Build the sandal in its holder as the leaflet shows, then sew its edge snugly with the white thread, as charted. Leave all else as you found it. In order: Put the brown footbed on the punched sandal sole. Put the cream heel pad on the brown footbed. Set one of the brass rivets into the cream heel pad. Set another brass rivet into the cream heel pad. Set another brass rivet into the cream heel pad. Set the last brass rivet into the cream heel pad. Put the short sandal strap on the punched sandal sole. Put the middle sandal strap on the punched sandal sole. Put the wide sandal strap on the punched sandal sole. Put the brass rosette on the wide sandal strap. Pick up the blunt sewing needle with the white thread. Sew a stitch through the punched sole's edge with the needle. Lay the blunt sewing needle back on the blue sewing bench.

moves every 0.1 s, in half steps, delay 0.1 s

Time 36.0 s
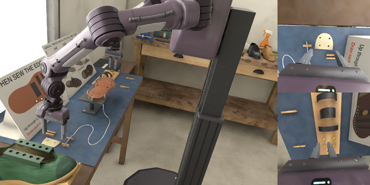C526 R477645623500600500402500520024e536527624 L437657445500600500404500527074e486535417

L502518499
L503516501
L502508499
hold
hold
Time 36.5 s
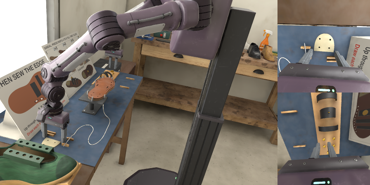C526 R477645623500600500402500520024e536527624 L437661445500600500404500527074e486538419

L502498499500500500482
hold
hold
L504500498
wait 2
L504496498
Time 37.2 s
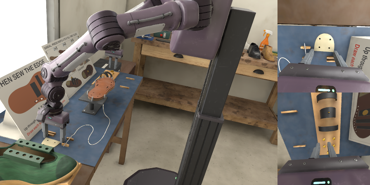C526 R477645623500600500402500520024e536527624 L437661445500600500404500527066e485538419

L503476501
L503452503
L508428512
L515414522500498500500
L523412540
